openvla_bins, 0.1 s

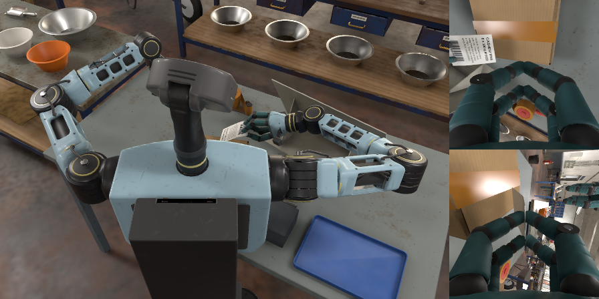R 73 -69 1227, -91 9 40, -34 -70 -63, 0, tips 19 -5 130, 19 6 131, -19 7 130, -19 -5 130. L -143 -144 1214, 35 69 63, -91 9 40, 0, tips 18 4 130, 19 -5 131, -19 -5 130, -19 4 131. Base. Camera 1839, -1 -68 -73

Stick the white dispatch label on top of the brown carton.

128 128 128 128 128 128 0 128 128 128 128 128 128 128 128 128 128 128 128 128 128 128 128 128 128 0 128 128 128 128 128 128 128 128 128 128 128 128 128 128 128
